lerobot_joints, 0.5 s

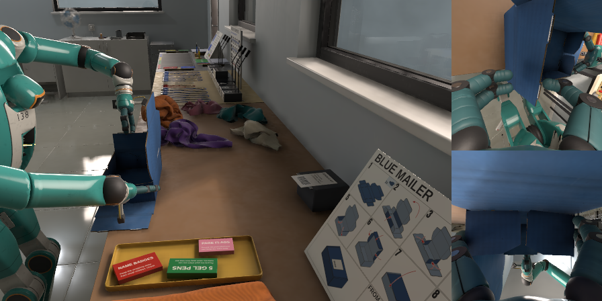R joints 42 55 -59 86 -50 46 -7, 418 -113 31, 0 86 -51, -100 -5 -8, 126, tips 0 -96 130, 12 80 142, -12 82 141. L joints 56 64 -55 114 -92 60 -35, 410 131 128, 6 -50 -87, -1 -87 50, 43, tips 0 32 130, 12 -28 130, -12 -28 130. Torso joints 482. Base. Camera 584 -1135 576, 13 92 -38, 99 -14 0
{"right_j1.pos": 41.9, "right_j2.pos": 54.6, "right_j3.pos": -58.8, "right_j4.pos": 86.3, "right_j5.pos": -49.8, "right_j6.pos": 46.3, "right_j7.pos": -7.0, "right_grip.pos": 100, "right_thumb_x.pos": 0.0, "right_thumb_y.pos": -96.1, "right_thumb_z.pos": 130.2, "right_index_x.pos": 11.5, "right_index_y.pos": 79.6, "right_index_z.pos": 141.9, "right_middle_x.pos": -11.5, "right_middle_y.pos": 81.5, "right_middle_z.pos": 141.0, "left_j1.pos": 55.6, "left_j2.pos": 64.4, "left_j3.pos": -55.3, "left_j4.pos": 114.2, "left_j5.pos": -92.0, "left_j6.pos": 60.2, "left_j7.pos": -35.0, "left_grip.pos": 34, "left_thumb_x.pos": 0.0, "left_thumb_y.pos": 32.4, "left_thumb_z.pos": 129.7, "left_index_x.pos": 11.5, "left_index_y.pos": -27.9, "left_index_z.pos": 129.8, "left_middle_x.pos": -11.5, "left_middle_y.pos": -28.1, "left_middle_z.pos": 130.1, "t1.pos": 482.0, "forward.pos": 0.0, "left.pos": 0.0, "turn_left.pos": 0.0}

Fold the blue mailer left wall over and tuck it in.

{"right_j1.pos": 41.6, "right_j2.pos": 54.5, "right_j3.pos": -58.6, "right_j4.pos": 86.2, "right_j5.pos": -49.7, "right_j6.pos": 46.2, "right_j7.pos": -7.5, "right_grip.pos": 100, "right_thumb_x.pos": 0.0, "right_thumb_y.pos": -79.0, "right_thumb_z.pos": 140.8, "right_index_x.pos": 11.5, "right_index_y.pos": 66.5, "right_index_z.pos": 146.9, "right_middle_x.pos": -11.5, "right_middle_y.pos": 65.9, "right_middle_z.pos": 146.8, "left_j1.pos": 29.5, "left_j2.pos": 73.1, "left_j3.pos": -39.1, "left_j4.pos": 100.0, "left_j5.pos": -59.8, "left_j6.pos": 48.2, "left_j7.pos": -81.3, "left_grip.pos": 37, "left_thumb_x.pos": 0.0, "left_thumb_y.pos": 32.5, "left_thumb_z.pos": 129.4, "left_index_x.pos": 11.5, "left_index_y.pos": -30.8, "left_index_z.pos": 130.9, "left_middle_x.pos": -11.5, "left_middle_y.pos": -31.4, "left_middle_z.pos": 130.3, "t1.pos": 482.0, "forward.pos": 0.0, "left.pos": 0.1, "turn_left.pos": 0.0}
